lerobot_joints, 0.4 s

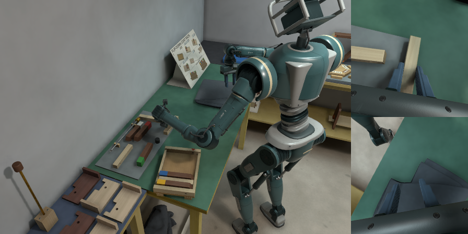R joints 66 10 -72 83 -104 103 -102, 428 8 141, -19 3 -98, 14 99 0, 40. L joints -7 45 16 86 -100 77 -71, 408 435 33, 37 -49 -79, -80 -60 0, 24. Torso joints 423. Base. Camera -663 980 989, 70 -38 -60, -50 -87 -3
{"right_j1.pos": 66.5, "right_j2.pos": 10.1, "right_j3.pos": -71.6, "right_j4.pos": 83.4, "right_j5.pos": -104.2, "right_j6.pos": 102.7, "right_j7.pos": -102.3, "right_grip.pos": 37, "left_j1.pos": -7.0, "left_j2.pos": 45.0, "left_j3.pos": 16.0, "left_j4.pos": 86.4, "left_j5.pos": -99.6, "left_j6.pos": 77.4, "left_j7.pos": -70.6, "left_grip.pos": 22, "t1.pos": 422.9, "forward.pos": 0.0, "left.pos": 0.0, "turn_left.pos": 0.0}

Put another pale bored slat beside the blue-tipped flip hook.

{"right_j1.pos": 66.5, "right_j2.pos": 10.1, "right_j3.pos": -71.6, "right_j4.pos": 83.5, "right_j5.pos": -104.2, "right_j6.pos": 102.7, "right_j7.pos": -102.3, "right_grip.pos": 37, "left_j1.pos": -7.3, "left_j2.pos": 45.5, "left_j3.pos": 16.4, "left_j4.pos": 87.4, "left_j5.pos": -99.2, "left_j6.pos": 77.9, "left_j7.pos": -69.7, "left_grip.pos": 0, "t1.pos": 422.9, "forward.pos": -0.1, "left.pos": 0.2, "turn_left.pos": 0.0}
